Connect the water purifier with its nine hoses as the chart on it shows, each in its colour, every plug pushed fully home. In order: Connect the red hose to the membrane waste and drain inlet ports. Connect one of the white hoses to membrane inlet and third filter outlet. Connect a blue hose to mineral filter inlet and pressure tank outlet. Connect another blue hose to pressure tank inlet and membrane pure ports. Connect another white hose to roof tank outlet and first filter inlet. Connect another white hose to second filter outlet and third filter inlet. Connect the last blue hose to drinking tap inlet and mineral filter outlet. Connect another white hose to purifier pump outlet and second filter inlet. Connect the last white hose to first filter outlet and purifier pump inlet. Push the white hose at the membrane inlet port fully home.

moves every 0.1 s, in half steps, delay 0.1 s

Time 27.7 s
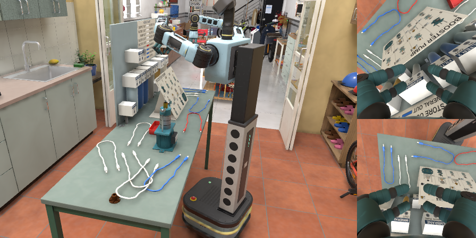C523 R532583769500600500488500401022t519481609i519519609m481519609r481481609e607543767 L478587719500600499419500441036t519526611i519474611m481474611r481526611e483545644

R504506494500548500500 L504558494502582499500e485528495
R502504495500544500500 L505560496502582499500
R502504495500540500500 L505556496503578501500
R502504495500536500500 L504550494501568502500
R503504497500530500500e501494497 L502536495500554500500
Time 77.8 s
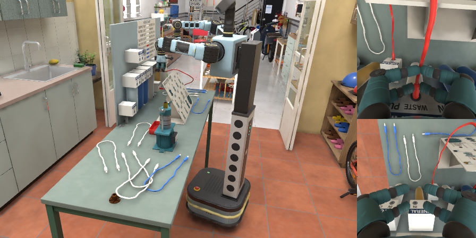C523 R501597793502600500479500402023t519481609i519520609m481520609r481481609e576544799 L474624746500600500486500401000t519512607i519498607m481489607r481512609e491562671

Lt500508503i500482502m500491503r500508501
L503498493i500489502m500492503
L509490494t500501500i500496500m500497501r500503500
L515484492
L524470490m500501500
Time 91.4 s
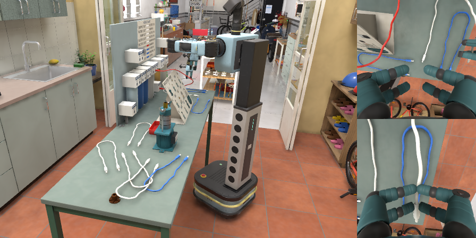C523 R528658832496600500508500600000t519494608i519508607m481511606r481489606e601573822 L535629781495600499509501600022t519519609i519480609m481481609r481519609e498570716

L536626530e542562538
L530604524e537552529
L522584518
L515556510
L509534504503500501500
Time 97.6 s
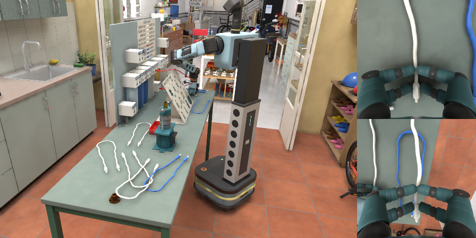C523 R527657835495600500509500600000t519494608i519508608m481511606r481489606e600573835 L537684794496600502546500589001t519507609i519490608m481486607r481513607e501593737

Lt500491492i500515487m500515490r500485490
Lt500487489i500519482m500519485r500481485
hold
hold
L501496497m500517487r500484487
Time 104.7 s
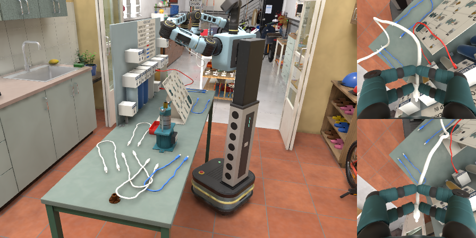C523 R534579808500600500424500435000t519494608i519508608m481511606r481489606e605543827 L512579760500600500423500436000t519506607i519493608m481489607r481510607e485542689

R502500499 B478557530
B477559531
Li500519481 B477560530
B478558529
B479555528
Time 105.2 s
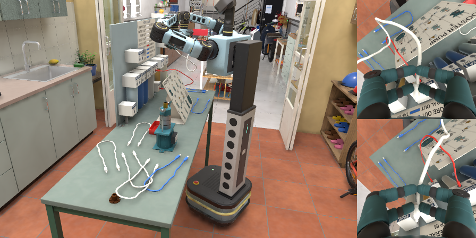C523 R511579769500600500432500427000t519494608i519508608m481511606r481489606e581543796 L494579719500600500430500428000t519505607i519492608m481489607r481510607e476542646

B481550526
B483544522
B486536518
B490527514
B494517509
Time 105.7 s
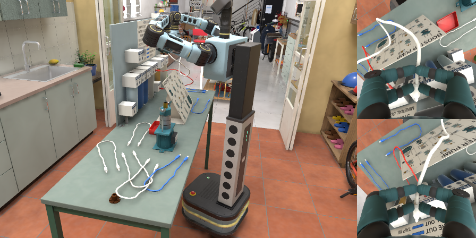C523 R496579734500600500439500421000t519494608i519508608m481511606r481489606e563543769 L483579682500600501437501422000t519505607i519493608m481489607r481510607e472542610

B497507504
hold
hold
hold
hold
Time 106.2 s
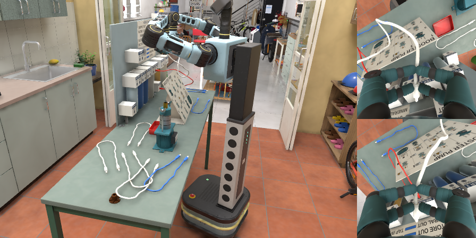C523 R494580729500600500440500420000t519494608i519508608m481511606r481489606e560543763 L483579678500600500438500421000t519505607i519492609m481489607r481510607e472542603

hold
hold
hold
hold
hold
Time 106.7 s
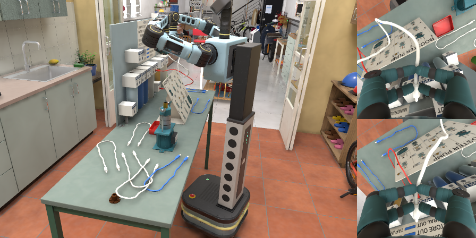C523 R494579728500600500440500420000t519494608i519508608m481511606r481489606e560543763 L482579677500600501438500421000t519505607i519492609m481489607r481510607e472542603

hold
hold
hold
R501514502500492500500 L502508499500492500500
R498532505500482500500 L503518501500484500500
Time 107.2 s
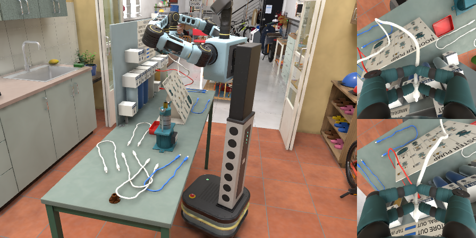C523 R494579728500600500440500420000t519494608i519508608m481511606r481489606e560543763 L482579677500600501438500421000t519505607i519492609m481489607r481510607e472542603

R492560507500468500500 L504534501500472500500
R486586509500458500500 L504546501500460500500
R477614512500452500500 L504554501500454500500
R466634512500452500500e479560501 L505554502500452500500
R455638511500460500500e469560490 L504546501500460500500
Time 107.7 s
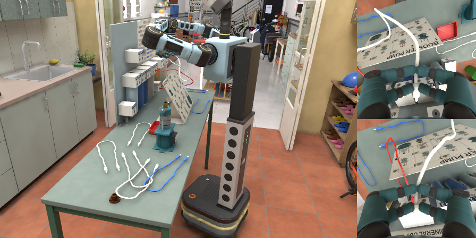C523 R491593730500600500460500409000t519494608i519508608m481511606r481489606e558550765 L483587677500600500457500410000t519506607i519492609m481489607r481510607e471544603

R448632509501472502500e464556481 L504534501500470500500
R449612505501484502500 L504520499500482500500
R456588502
R471558502
R482534502
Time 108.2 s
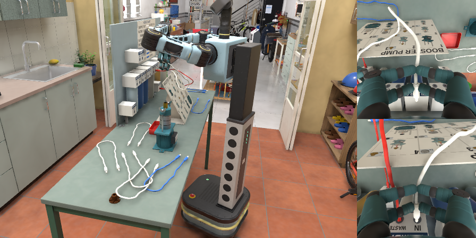C523 R480620732501600500479500402000t519494608i519508608m481511606r481489606e551562761 L483594678499600500477500403000t519506607i519492609m481489607r481510607e471546602

R492516501
hold
hold
R502500499
hold
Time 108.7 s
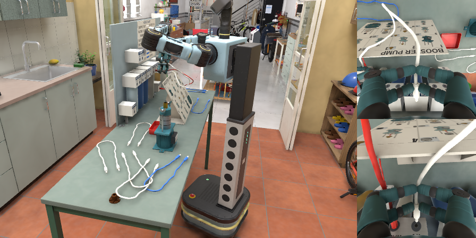C523 R478624732501600500479500402000t519494608i519508608m481511606r481489606e549564760 L483594677499600500477500403000t519506607i519492609m481489607r481510607e471546602

hold
hold
R503500501499500503500
R497500503500500506500
R491500505501500508500
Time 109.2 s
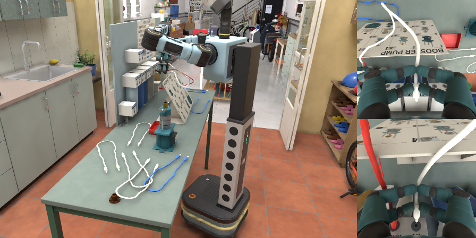C523 R478624732500600500479500402000t519494607i519508608m481511606r481489606e549564760 L483594677499600500477500403000t519506607i519492609m481489607r481510607e471546602

R483500506
R479500505
R477500506
R479498505
R480498505
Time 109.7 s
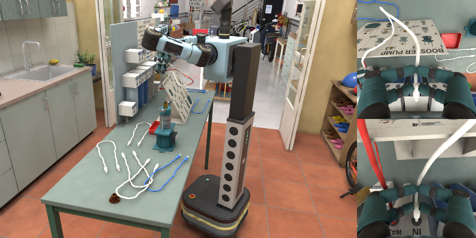C523 R473625734497600500479500402000t519494607i519508608m481511606r481489606e548565758 L483594677499600500477500403000t519506607i519492609m481489607r481510607e471546602

R480498505
R486500503501500502500
hold
R489500504
R486500503
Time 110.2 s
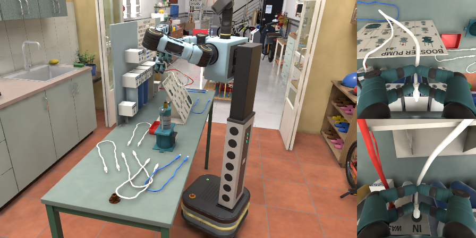C523 R472624734496600501479500402000t519494607i519508608m481511607r481489606e546565756 L484594677499600500477500403000t519506607i519492609m481489607r481510607e471546603

R484500503
R488500502
R489500504
hold
R486500503
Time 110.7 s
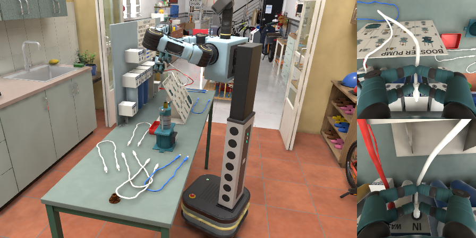C523 R471624734496600501479500402000t519494607i519508608m481511607r481489606e545565755 L484594677499600500477500403000t519506607i519492609m481489607r481510607e471546603

hold
Lt500488490
hold
L494502500
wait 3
R496500501t500510491i500483484m500484487r500516487
R504500499t500501496i500493492m500493494r500508494
R504500499t500491501i500506500m500504501r500496501
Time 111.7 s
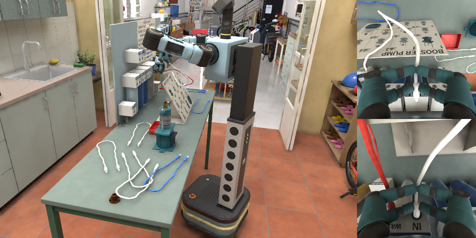C523 R471624734495600501479500402000t519494607i519508608m481511607r481489607e545565755 L484594677499600500477500403000t519506607i519492609m481489607r481510607e471546603

R504500499t500487502i500511501m500508502r500492502
Rt500487503i500513502m500509502r500491502
Rt500493501i500511502m500507502r500493502
R509492497t500498500m500503501r500497501
R516484497i500501500r500500501
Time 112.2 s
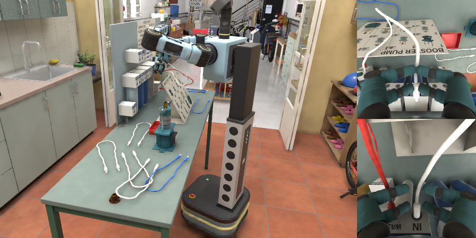C523 R470624734496600501479500402023t519480609i519519609m481519609r481481609e546565756 L483594678500600500477500403000t519506607i519492609m481489607r481510607e471546602

R530468496t500501500i500498500m500499500r500501500
R545452495499500498500
R564432497499500496500 L503500501
R581422502498500494500 L501506504
R591422519498500494500e560462547 L500520513
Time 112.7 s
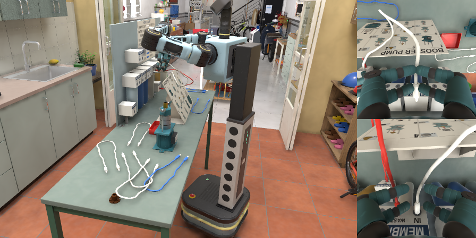C523 R477617733496600501479500402022t519481609i519519609m481519609r481481609e551562761 L483594677500600500477500403000t519506607i519492609m481489607r481510607e471546602

R593434542499500492500 L498536524
R589452573 L492558543e492514543
R581472595 L485576562e489520561
R570490605 L476590584r500482484e490528582
R557500599 L472594598e493538597
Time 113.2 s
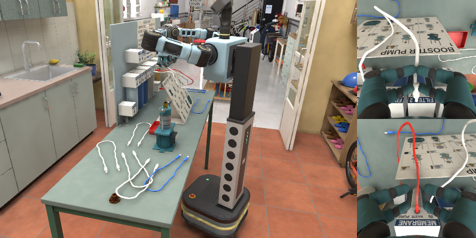C523 R495604743499600500479500402022t519481609i519519609m481519609r481481609e567556772 L481603684500600500477500403000t519506607i519492609m481489607r481510607e469549609

R542504579 L469588608e501540608
R530502555 L469576606e508538605
R517500530 L472558592m500518484e514530590
L477544574
L483528550
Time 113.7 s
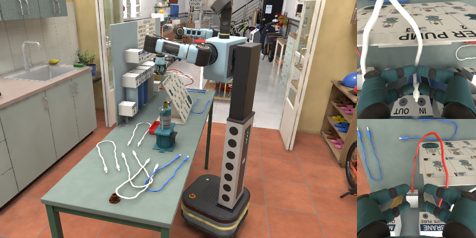C523 R504605760500600499479500402022t519481609i519519609m481519609r481481609e578557777 L475620706501600499477499403000t519506607i519492609m481489607r481510607e470556630

L490516531
L496506514
hold
hold
hold
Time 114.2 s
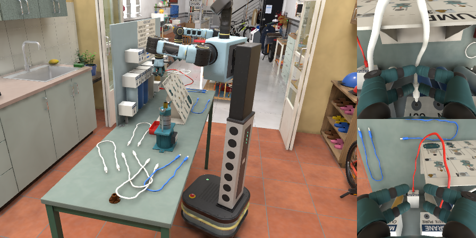C523 R504605760501600500479500402022t519481609i519519609m481519609r481481609e578557777 L472624713500600500477500403000t519506607i519492609m481489607r481510607e471559637

hold
hold
hold
R501500496
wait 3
L501498497
L495496498
L489494498499500498500
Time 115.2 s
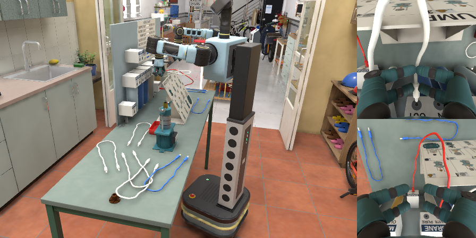C523 R504605760501600500479500402022t519481609i519519609m481519609r481481609e578557777 L472624713500600500477500403000t519506607i519492609m481489607r481510607e471559637

L483496500
L480498503
L480498503
L480498503
L477498501
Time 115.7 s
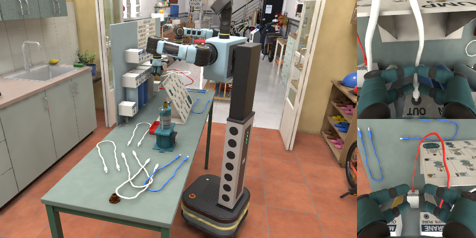C523 R504605760500600500479500402022t519481609i519519609m481519609r481481609e578557777 L469624714501600499477500403000t519506607i519492609m481489607r481510607e472559638

L479500501
hold
L485502499
L483502500
L481500500
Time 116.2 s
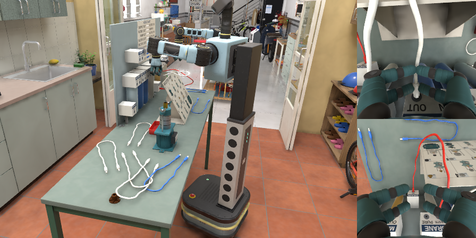C523 R504605760500600500479500402022t519481609i519519609m481519609r481481609e578557777 L467623714501600499477500403000t519506607i519492609m481489607r481510607e472560638

L481500500
L485500501
L484500501
L482500502
hold
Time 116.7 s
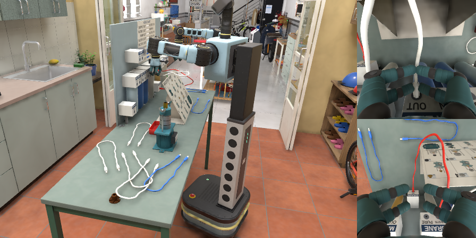C523 R504605760500600500479500402022t519481609i519519609m481519609r481481609e577557777 L466624714500600500476500403000t519506607i519492609m481489607r481510607e472560639

hold
L481500500
L479500501
hold
hold
hold
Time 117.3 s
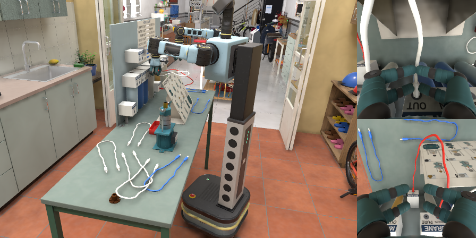C523 R505604760500600500479500402022t519481609i519519609m481519609r481481609e577557777 L466624714500600500476500403000t519506607i519492609m481489607r481510607e472560639

hold
L497502497t500489491i500517483m500516487r500484486
L501502496t500498496i500507491m500508494r500493493
Lt500509501i500494499m500496501r500504500
Lt500513502i500489501m500492503r500508502
Lt500513502i500488501m500491502r500509502
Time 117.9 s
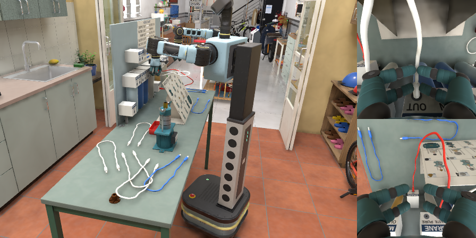C523 R503605760501600500479500402022t519481609i519519609m481519609r481481609e577557777 L466624714500600500477500403004t519510607i519490607m481487607r481513607e472560638

L502498495t500507501i500490501m500492502r500507502
L508490493i500496501m500497501r500503501
L515484488t500499500m500500501
R503498497 L523476475t500499500i500501500m500501500r500499500
L534468457
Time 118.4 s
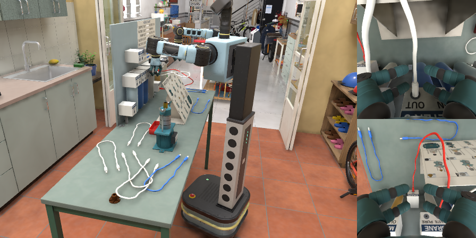C523 R504605760500600500479500402022t519481609i519519609m481519609r481481609e578557777 L467622713501600500477500403023t519519609i519480609m481480610r481520609e471559637

L544460430
L554456410500500500500e485470419
L554460399
L550466400
L538474419
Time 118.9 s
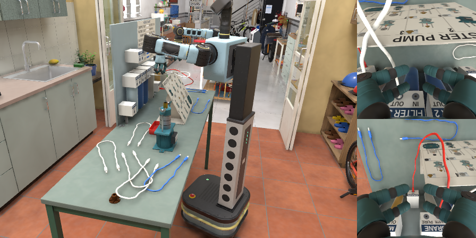C523 R504605760500600500479500402022t519481609i519519609m481519609r481481609e578557777 L476614698499600501477501403022t519519609i519481609m481480609r481519609e469554623

L527482442
L516490467
hold
hold
L503500497500500500500
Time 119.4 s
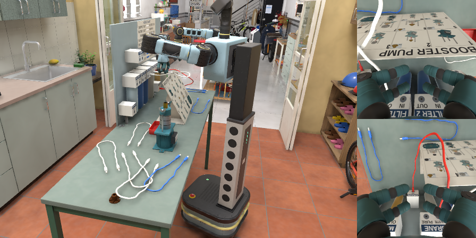C523 R504605760501600500479500402022t519481609i519519609m481519609r481481609e578557777 L481612688500600500477500403022t519519609i519481609m481480609r481519609e468553613

hold
hold
L501498497
R504496499500504500500 L501496497500504500500
R506492498500510500500 L506490498500510500500
R511484496500522500500 L511480496500522500500
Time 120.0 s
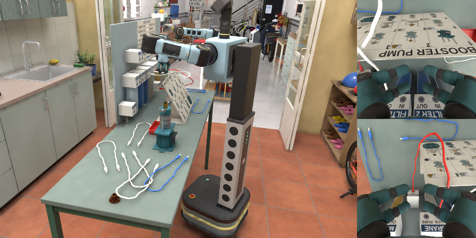C523 R504605760501600500478500402022t519481609i519519609m481519609r481481609e578557777 L481612688500600500476500403022t519519609i519481609m481480609r481519609e468553612

R515474495500536500500 L517468494500536500500
R521466493500552500500 L521458495500552500500e504480501
R527460493500568500500 L527450497500566500500
R529458492499578498500 L531448504500576500500
R530460494499584498500 L531452510500582500500
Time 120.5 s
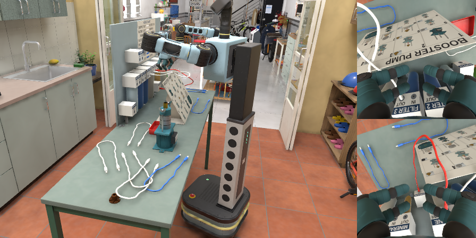C523 R507599759500600500451500413022t519481609i519519609m481519609r481481609e580555778 L484605687500600501449500414022t519519609i519481609m481480609r481519609e469550612

R528468495497586499500e517482500 L530460519497586499500
R524476496497588499500 L528470526497586499500
R521482495497588499500 L529478535497586499500
R521486495499588498500 L528482539499586498500e507496551
R521486495499588498500 L526484540498586501500
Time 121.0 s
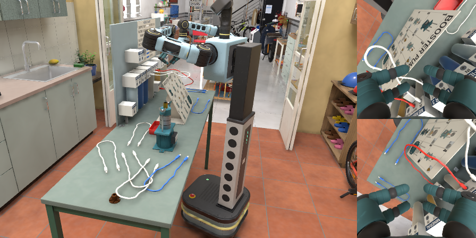C523 R512593758500600498409500459022t519481609i519519609m481519609r481481609e585552778 L490597692501600499408500460022t519519609i519481609m481480609r481519609e469549619

R521486495497588499500 L526484540498586501500
R520486495498588501500 L528484539500586500500
R520488497498588501500e520492502 L528486539500586500500
R520488495498586501500e522488501 L528486539500586500500
R521488495498586501500 L526486540499588503500
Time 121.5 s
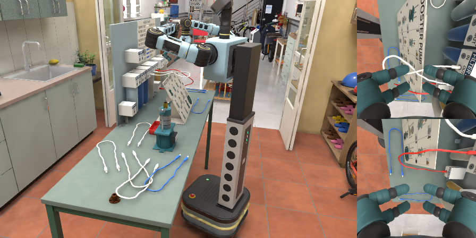C523 R516590758499600497403500524022t519481609i519519609m481519609r481481609e589551779 L496593701500600497403501523022t519519609i519481609m481480609r481519609e472548630

R521486495498588501500 L526484540499588503500
R521486495498588501500 L528484539501586502500e521496548
R520488495498588501500 L528486539501584502500e521496543
R519488494498586501500 L526486538501584502500e523496543
R517488494500580500500 L524486534501578502500e522498539
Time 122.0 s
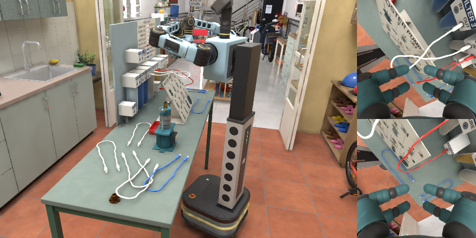C523 R521588757497600497437500578022t519481609i519519609m481519609r481481609e594550779 L501590710497600497436500577022t519519609i519481609m481480609r481519609e476548641

R515490495500570500500 L520486529501570502500
R513490494501554502500 L516490522501554502500
R509492495501540502500 L512492515500540500500
R507494496500524500500 L509496508502524499500
R503496497500512500500 L505496502502512499500
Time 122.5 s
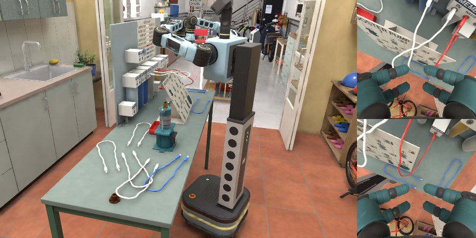C523 R523586757495600499481500598022t519481609i519519609m481519609r481481609e597549779 L505588717495600498479501598022t519519609i519481609m481480609r481519609e480548648

hold
R501500496500502500500
L501500496
hold
hold
B502495497
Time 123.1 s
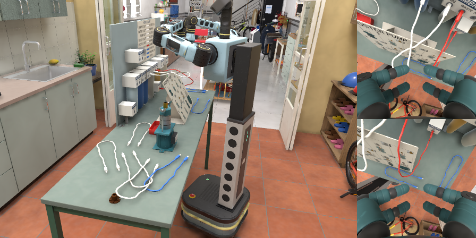C523 R524586757495600499487500599022t519481609i519519609m481519609r481481609e597549779 L506588718495600499485500599022t519519609i519481609m481480609r481519609e480548649

B505487491
B508477484
B511468478
B513460473
B515453469
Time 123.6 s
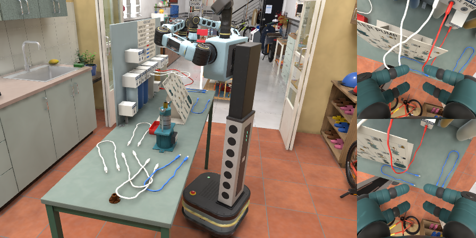C523 R530586767495600500491500600022t519481609i519519609m481519609r481481609e605549788 L510588729496600500489500599022t519519609i519481609m481480609r481519609e482548663

R504498500 B517448465
B519445463
B519443461
B519441460
B518442461
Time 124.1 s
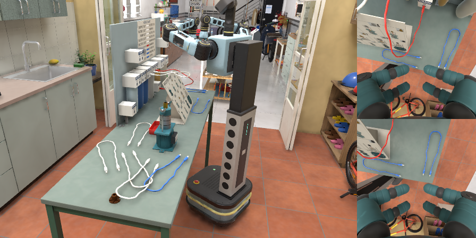C523 R554586803495600500504500600022t519481609i519519609m481519609r481481609e631549812 L530588768495600500502500600022t519519609i519481609m481480609r481519609e492548704

B518445463
B517450466
B515456470
B512463475
B510471480
